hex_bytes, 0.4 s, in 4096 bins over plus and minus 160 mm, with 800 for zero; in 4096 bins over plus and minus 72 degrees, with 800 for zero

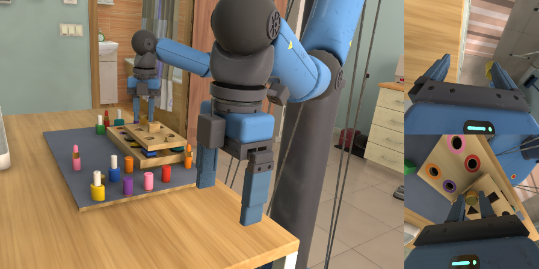R -162 301 1015, 0 100 0, 100 0 2, 34. L 49 224 407, 0 100 0, 53 0 -85, 94. Base. Camera 409, 2 32 95, 100 -7 0

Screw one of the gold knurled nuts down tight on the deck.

8057FC7FC8048062A5A47800800800800800800000800800800
